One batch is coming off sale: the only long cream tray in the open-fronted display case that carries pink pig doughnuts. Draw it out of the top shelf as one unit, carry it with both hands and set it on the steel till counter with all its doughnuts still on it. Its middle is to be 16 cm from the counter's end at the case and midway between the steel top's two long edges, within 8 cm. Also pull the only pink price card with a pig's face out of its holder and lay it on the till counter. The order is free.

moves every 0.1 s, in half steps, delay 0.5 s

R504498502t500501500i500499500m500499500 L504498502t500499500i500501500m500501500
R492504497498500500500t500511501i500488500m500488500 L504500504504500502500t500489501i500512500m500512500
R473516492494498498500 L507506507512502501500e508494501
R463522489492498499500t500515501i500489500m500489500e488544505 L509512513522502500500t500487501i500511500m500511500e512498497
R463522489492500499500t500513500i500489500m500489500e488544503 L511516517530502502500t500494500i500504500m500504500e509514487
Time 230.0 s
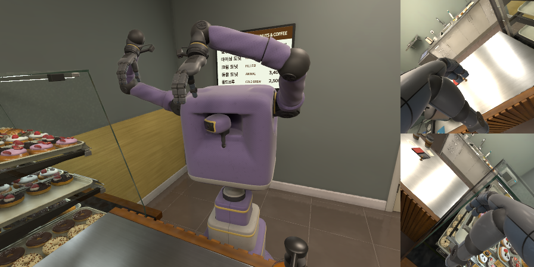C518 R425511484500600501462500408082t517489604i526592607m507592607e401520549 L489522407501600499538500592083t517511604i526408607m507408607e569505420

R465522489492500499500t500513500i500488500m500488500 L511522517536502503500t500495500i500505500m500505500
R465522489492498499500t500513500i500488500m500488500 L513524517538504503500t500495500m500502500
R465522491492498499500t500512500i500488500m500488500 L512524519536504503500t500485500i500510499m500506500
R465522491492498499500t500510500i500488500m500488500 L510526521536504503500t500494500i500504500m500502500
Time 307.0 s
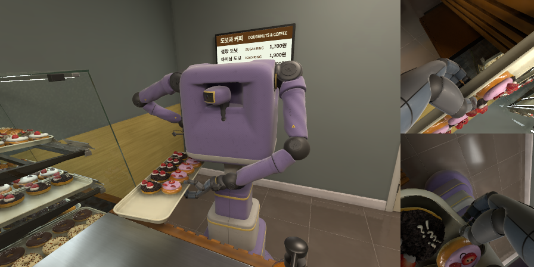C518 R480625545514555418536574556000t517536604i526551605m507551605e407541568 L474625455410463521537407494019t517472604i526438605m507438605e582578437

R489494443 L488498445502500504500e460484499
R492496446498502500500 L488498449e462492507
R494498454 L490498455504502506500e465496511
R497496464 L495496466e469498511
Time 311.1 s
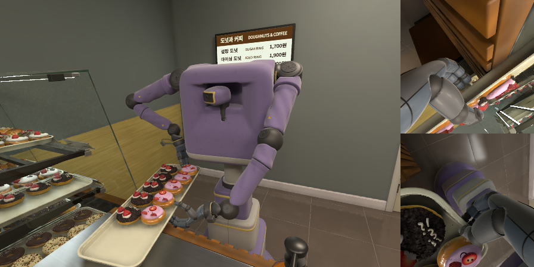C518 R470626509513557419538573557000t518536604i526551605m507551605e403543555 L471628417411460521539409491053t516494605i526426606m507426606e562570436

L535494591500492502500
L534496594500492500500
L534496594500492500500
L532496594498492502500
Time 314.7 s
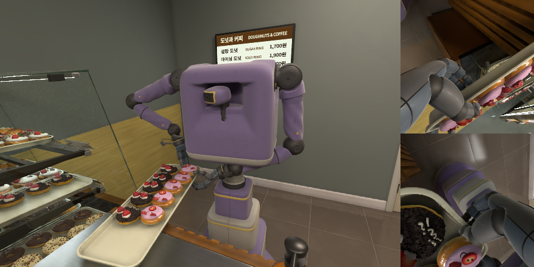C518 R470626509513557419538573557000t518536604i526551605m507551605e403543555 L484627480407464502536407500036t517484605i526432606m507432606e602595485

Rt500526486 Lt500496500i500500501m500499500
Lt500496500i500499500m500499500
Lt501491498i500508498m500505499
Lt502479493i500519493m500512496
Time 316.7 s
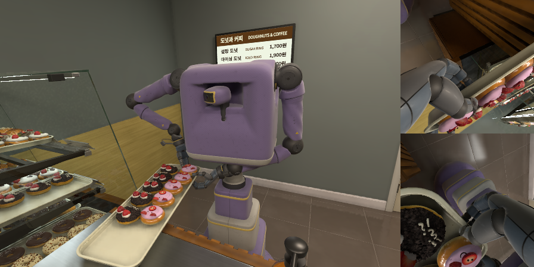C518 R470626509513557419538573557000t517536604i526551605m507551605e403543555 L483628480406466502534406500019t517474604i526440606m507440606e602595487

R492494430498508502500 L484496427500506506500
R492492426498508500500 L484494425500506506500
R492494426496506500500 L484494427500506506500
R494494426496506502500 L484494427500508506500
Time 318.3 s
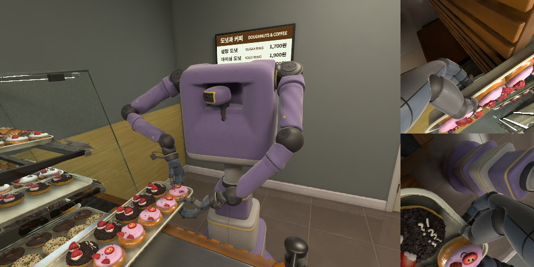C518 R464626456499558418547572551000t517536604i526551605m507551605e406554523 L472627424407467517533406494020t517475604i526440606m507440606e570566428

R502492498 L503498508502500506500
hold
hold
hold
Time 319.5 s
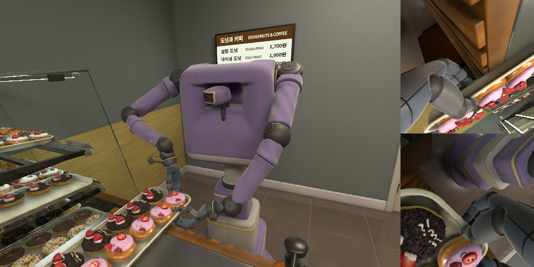C518 R463626447496557418549573548000t517536604i526551605m507551605e408555517 L470627414407469521530405494018t517474604i526440606m507440606e562564430

Lt500503500i500496500m500496500
Lt500509500i500491500m500491500
Lt500517501i500484500m500484500
Lt500516501i500490500m500489500
Lt500509500m500495500
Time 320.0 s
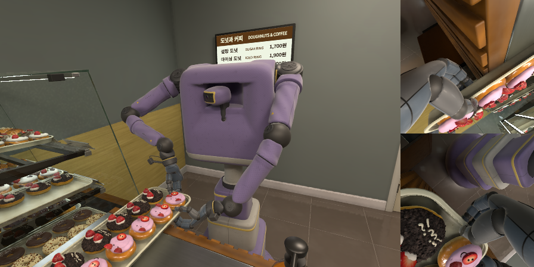C518 R463626447496557418549573548000t517536604i526551605m507551605e408555517 L470627414407468521531405493022t517477605i526439606m507439606e562564430

Lt500503500
hold
hold
hold
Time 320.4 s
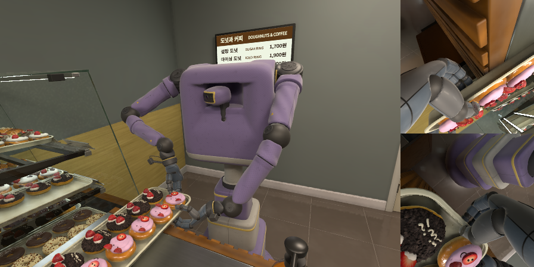C518 R463626446496557418549573548000t517536604i526551605m507551605e408555517 L470627415408467521532406493045t517488605i526427606m507427606e562564431

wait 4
L508496503500500502500
L514498505500500504500
L526498502500500504500
L540496497
R500494496498502504500 L547494490500500502500
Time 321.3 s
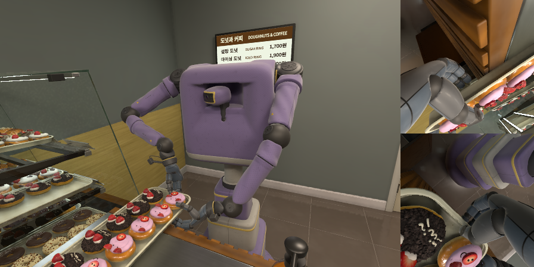C518 R463626446496557418549573548000t517536604i526551605m507551605e408555517 L470627415408467521532406493053t517494605i526425606m507425606e562565431

R495494486500502506500 L547496490
R486492473501504510500 L553498490
R479492460501506514500 L569498486
R476492450503508516500 L583496485
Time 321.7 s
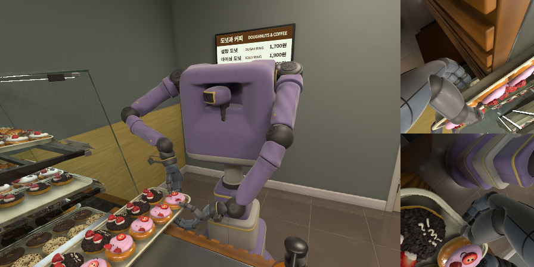C518 R463626446496557418549573548000t517536604i526551605m507551605e408555517 L475627414409465520534406493053t517494605i526425606m507425606e567565429

R474492446503508516500 L589496487500496500500
R474492448503508518500 L590496493500492500500
R474492448505508518500 L588494497500490500500
R474492446505508518500 L586494499498490502500
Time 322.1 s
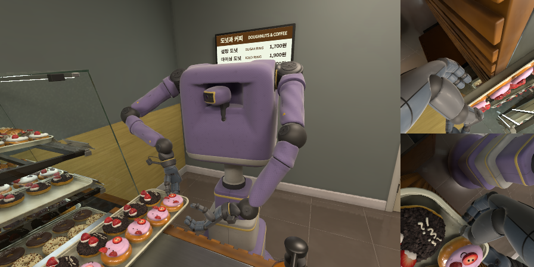C518 R460626441491559420546574549000t517536604i526551605m507551605e409555513 L487627412409464520535407492053t517494605i526425606m507425606e577563424

R472490446504508520500 L586494501498490502500
R472488446504508520500 L589494505500490500500
R472488448506508520500 L587494507500490500500
R472490448503508516500 L587494509500492500500
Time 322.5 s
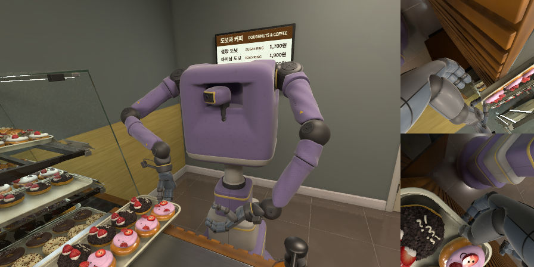C518 R454626429481561423541576550000t519536605i526551605m507551605e413554503 L507627409408465515535406494053t517494605i526425606m507425606e594559420

R472490450501504510500 L587492513500492500500
R477492460t496526485 L578492516500492500500
R482492469 L559494515500494502500
R488494481 L537494511500496502500
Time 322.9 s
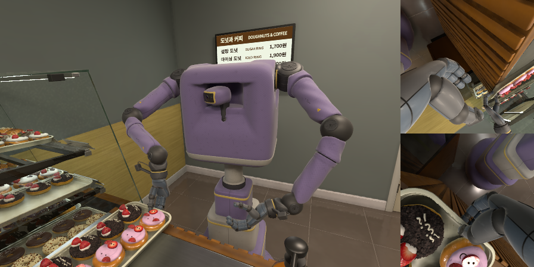C518 R447626416470562427535578552000t520536605i526551605m507551605e419553493 L526626409407465508535406497053t517494605i526425606m507425606e611557421

L516496505
R500492500498502506500
hold
hold
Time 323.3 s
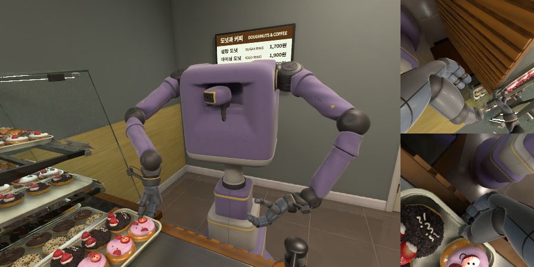C518 R442625407468562429534578553000t520536605i526551605m507551605e423552487 L542625412407464502536407499053t517494605i526425606m507425606e624554424

Rt495526486i500478487
hold
hold
L498496502
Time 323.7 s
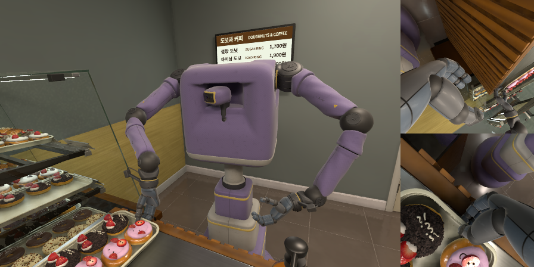C518 R441625405468562429534578553000t520536604i526551605m507551605e424552486 L544625412407464501536407499053t517494605i526425606m507425606e625553425

hold
R500494504498500506500
L500498504
R500498502500500502500t498521490i500482491m500490496
Rt497508497i500493497m500496499
R500498502t500499500i500501500m500501500
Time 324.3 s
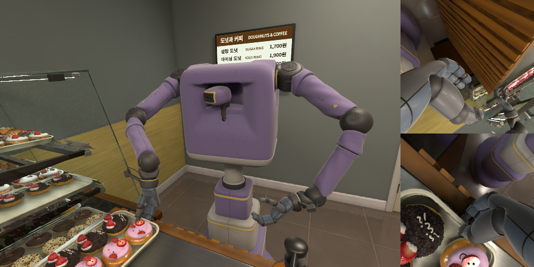C518 R441625405467562429534578553000t519535605i526551605m507551605e424552486 L544625412407464501536407499053t517494605i526425606m507425606e625553425

Rt500497500i500503500m500503500
Rt500496500i500503500m500503500
Ri500502499m500502499
hold
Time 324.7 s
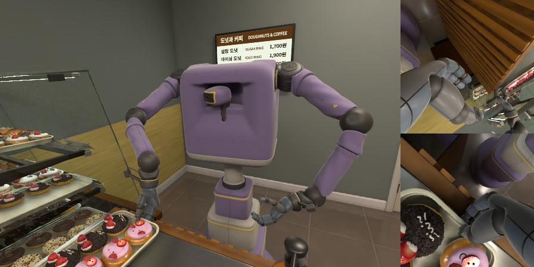C518 R441625405468563429534578553000t520535605i526552605m507551605e424552486 L544625412407464501536407499053t517494605i526425606m507425606e625554425

R505498512500500500500
R510496519m500499500
R512488525t499496500m500498500
R517480535i500498500
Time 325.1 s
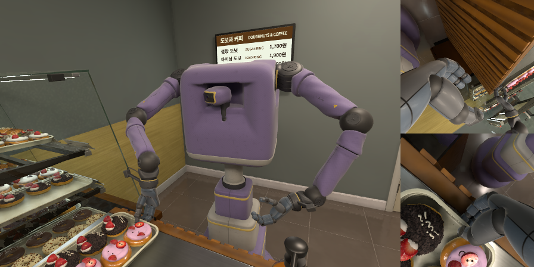C518 R441625405467562429533578553007t519532605i526555606m507555606e425552485 L544625412407464501536407499053t517494605i526425606m507425606e625554425

R520468547t499497500
R520458553t499497500i500500501m500500501e468480525
R513470537t499498500e479482514
R503488514t499498500i500501501m500501501
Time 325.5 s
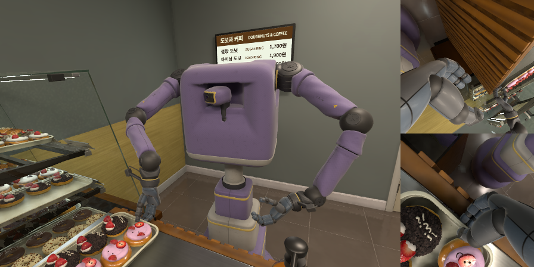C518 R442624407467562429533578553011t519530605i526556605m507556605e423552487 L544625412407464501536407499053t517494605i526425606m507425606e625554425

Rt499499500
hold
hold
hold
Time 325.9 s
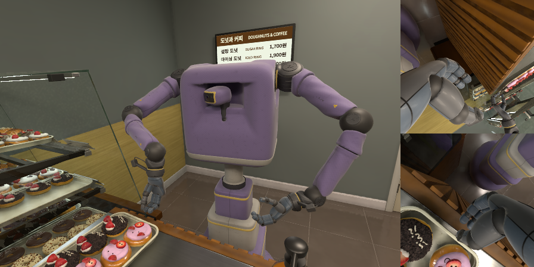C518 R446617417467562429533578553013t518526605i526555606m507555606e417548492 L544625412407464501536407499053t517494605i526425606m507425606e625554425

hold
R498498504
hold
hold
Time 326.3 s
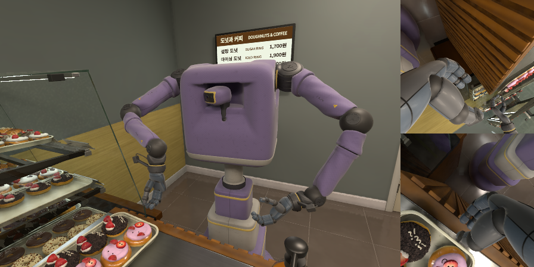C518 R446617417467562429533578553015t517525605i526556606m507556606e417548492 L544625412407464501536407499053t517494605i526425606m507425606e625554425

hold
R500494524500502502500t499504500i500495500m500495500
R502490552500504502500
R500486580500506502500i500495500m500495500
R496482599500508504500t500503500i500495500m500495500
R490476603500508506500t500503500i500495500m500495500
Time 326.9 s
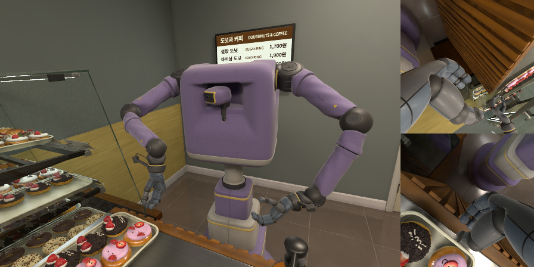C518 R446617417467562429533578553015t517525605i526556606m507556606e417548492 L544625412407464501536407499053t517494605i526425606m507425606e625554425

R484472604500508506500i500495500m500495500
R474468600500510504500t500503500i500496500m500496500
R463462593500508504500t500503500
R451452584502498502500t500503500
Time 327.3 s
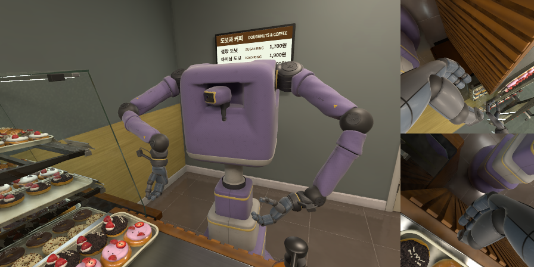C518 R445615433463561430533579552005t517529605i526550606m507550606e410547502 L544625412407464501536407499053t517494605i526425606m507425606e625554425

R442444575502486498500i500498499
R437438567500482496500t501512496i500491496m500495498
R437436561500482496500t503523489i500483490m500491495
R434434555502482496500t504526486i500482488m500490494
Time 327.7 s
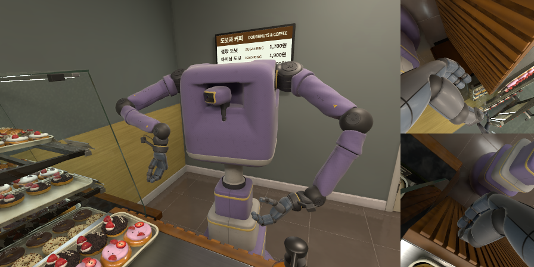C518 R439608455456560433534580550000t517532605i526544607m507544607e402542518 L544625412407464501536407499053t517494605i526425606m507425606e625554425

R430434554502480496500t502518492i500488493m500494497
R428436552500480498500t501509496i500493496m500498499
R422438548500484498500t500501499i500499499m500501500
R415444541t499497500i500501500m500502501
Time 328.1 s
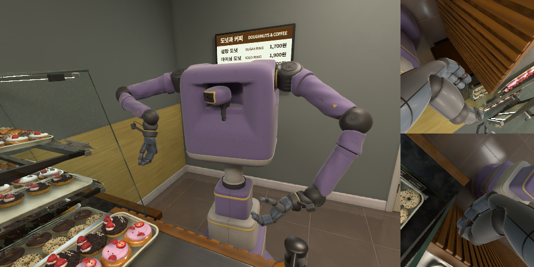C518 R426595470466561429529579554000t517536604i526542606m507542606e397528544 L544625412407464501536407499053t517494605i526425606m507425606e625554425

R410452531500500502500e524486546
R407460513498508504500t500499500e512498521
R406464497498516506500e498502498
R403470486498518506500e486508477
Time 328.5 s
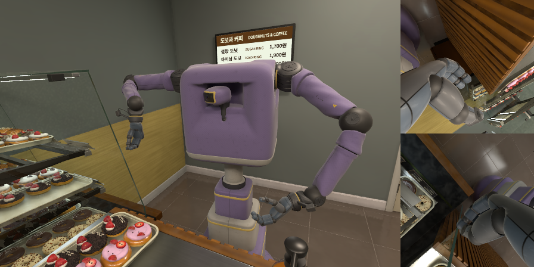C518 R407580482478562425524578558000t517536604i526543606m507543606e404516568 L544625412407464501536407499053t517494605i526425606m507425606e625554425

R406474477498516506500
R424480478498514506500
R449488484498510504500
R475492494498506502500i500499500
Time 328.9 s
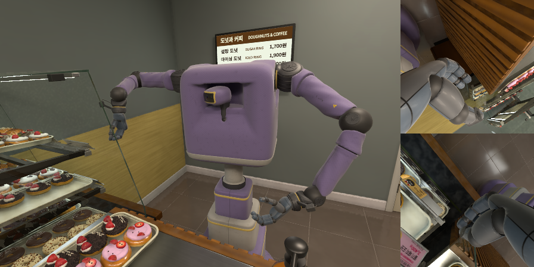C518 R388572484472561426525579556000t517534604i526543606m507543606e407514573 L544625412407464501536407499053t517494605i526425606m507425606e625554425

R494494500t499501500
R502496502
hold
hold
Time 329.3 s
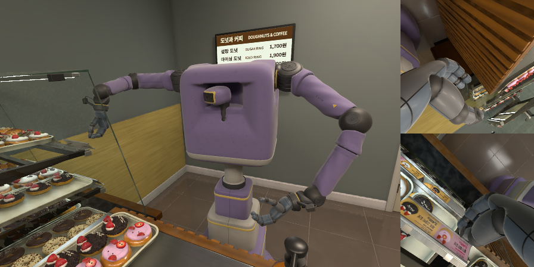C518 R371568479463559429528581552000t517534604i526543606m507543606e403516567 L544625412407464501536407499053t517494605i526425606m507425606e625554425

Ri500498499
hold
R504498500
hold
hold
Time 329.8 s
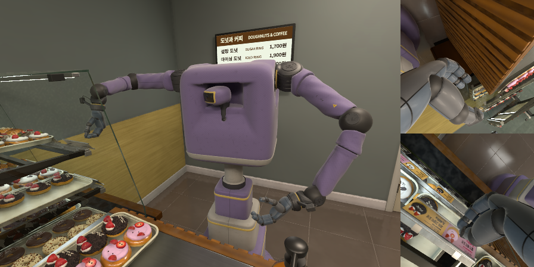C518 R370568479462559429528581551000t516534604i526543606m507543606e403516566 L544625412407464501536407499053t517494605i526425606m507425606e625554425

hold
R498502496
R493510489
R491514483m500499500
R491512483m500499500
R495506490m500500499
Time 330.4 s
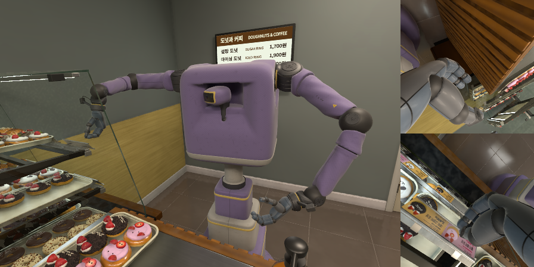C518 R370568478462559429528581551000t516534604i526543606m507543606e403516566 L544625412407464501536407499053t517494605i526425606m507425606e625554425

Rm500501500
Rm500501500
hold
R502498500
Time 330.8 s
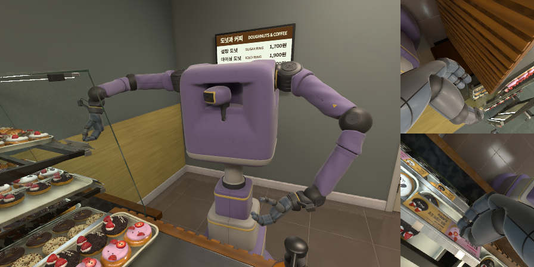C518 R368571475462559429528581551000t516534604i526543606m507543606e401517562 L544625412407464501536407499053t517494605i526425606m507425606e625554425

R500500498m500500501
R500502496m500500501
R500502496m500499500
R500502496m500500499
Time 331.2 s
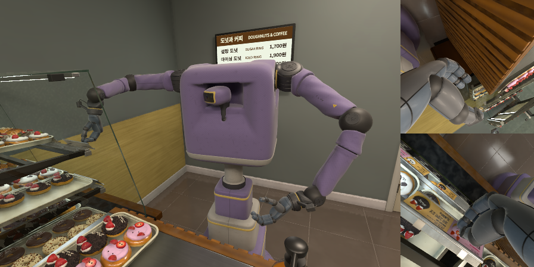C518 R368572475462559429528581551000t516534604i526543606m507543606e401517562 L544625412407464501536407499053t517494605i526425606m507425606e625554425

R498502496m500500499
R498502496m500501500
R500502496m500500501
R500502496m500500501
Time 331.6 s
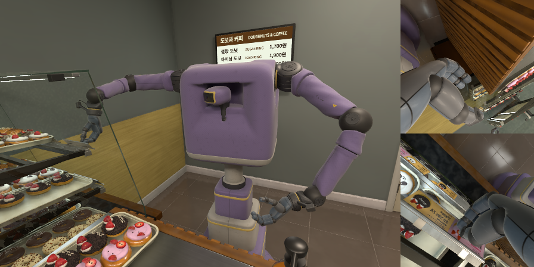C518 R367573473462559429528581551000t516534605i526543606m507543606e401518561 L544625412407464501536407499053t517494605i526425606m507425606e625554425

R502496502m500500501
Rt501514495i500491495m500496498
Rt503526487i500483489m500491495
Rt504530483i500480486m500489494
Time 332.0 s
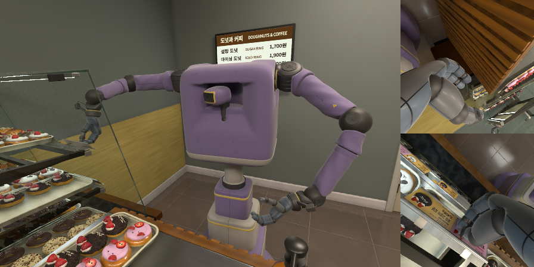C518 R366574472462559429528581552000t516534605i526543606m507543606e400518559 L544625412407464501536407499053t517494605i526425606m507425606e625554425

Rm500490494
Rt505526484
hold
Rt503522487i500484489m500492496
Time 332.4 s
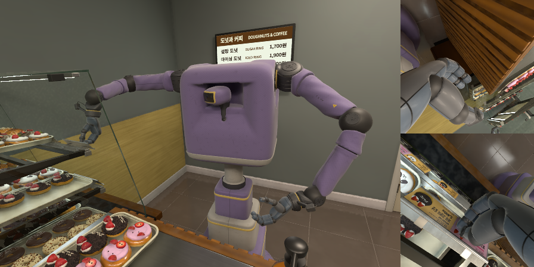C518 R366574472462559429528581552000t517537604i526541606m507541606e400518559 L544625412407464501536407499053t517494605i526425606m507425606e625554425

Rt502516491i500488492m500495497
R502498500t500509495i500493496m500498499
Rt500502498i500498498m500501500
R504498500t500496500i500502500m500503501
R508498497i500502501
R512498495t500497500
R515498493m500502501
R517498493t500499500
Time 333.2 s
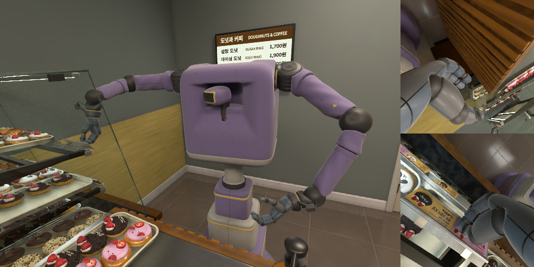C518 R366574472462559429528581551000t517538603i526541606m507541606e400518559 L544625412407464501536407499053t517494605i526425606m507425606e625554425

R517498493
R515498491
R515498491i500499500
R517498493m500501501
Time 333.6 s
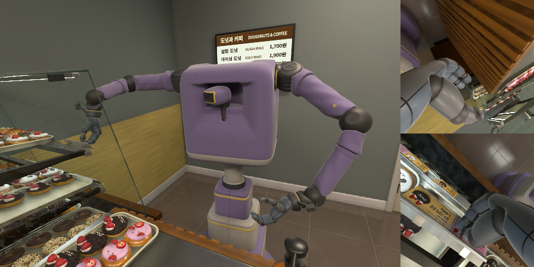C518 R368574471462559429528581551000t517534603i526543606m507543606e400518559 L544625412407464501536407499053t517494605i526425606m507425606e625554425

R517498493t500501501
R517498491
R517498491m500501500
R517498493t499501500
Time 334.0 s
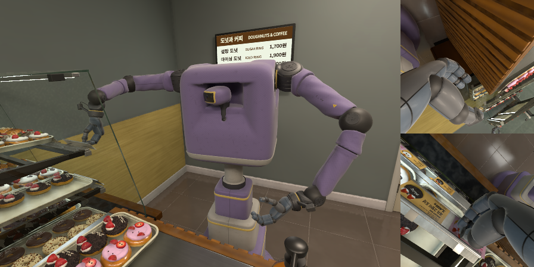C518 R371574470462559429528581551000t517534603i526543606m507543606e400519558 L544625412407464501536407499053t517494605i526425606m507425606e625554425

R515498493
R513498493
R514498495i500498499m500500501
R510498497m500500501
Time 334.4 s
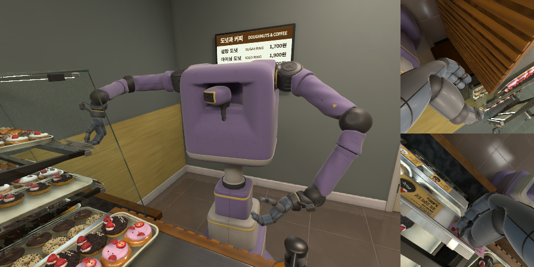C518 R375574468462559429528581551000t517534604i526543606m507543606e399519557 L544625412407464501536407499053t517494605i526425606m507425606e625554425

Rm500499500
Rt499501500m500501500
Ri500498499m500501500
Rm500501500
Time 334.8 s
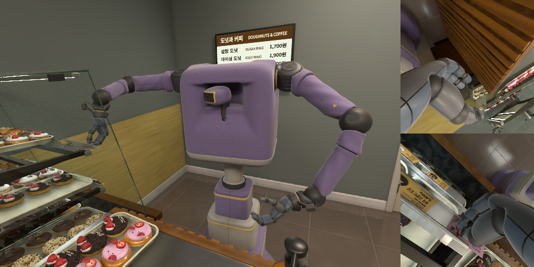C518 R378573466462559429528581551000t516534604i526543606m507543606e399519556 L544625412407464501536407499053t517494605i526425606m507425606e625554425

R502494504m500500501
R507490511m500500501
R509490515496500504500t499500499i500499499m500501500
R511494515491500509500t499495500i500505500m500507500
R513500515483500513500t499490500i500511500m500509500
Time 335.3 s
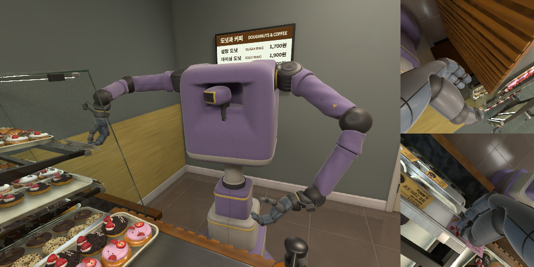C518 R379574466462559429528581551000t516534604i526543606m507543606e399519556 L544625412407464501536407499053t517494605i526425606m507425606e625554425

R518502519475498518500t499490501i500512500m500512501
R520502519472498522500t500493501m500509500
R519502517470498522500
R517502513470498522500
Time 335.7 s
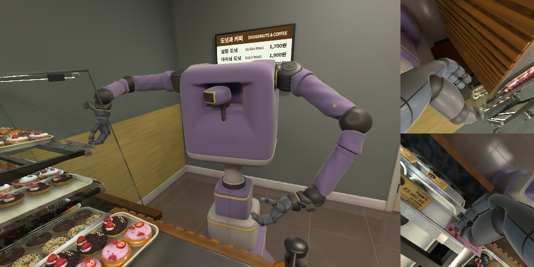C518 R380572468460556428527583550000t516534604i526543607m507544607e400518559 L544625412407464501536407499053t517494605i526425606m507425606e625554425

R515502513470498522500t501499500
R513502511470498522500t501500500
R513502507470498522500e507512515
R512502503472498522500
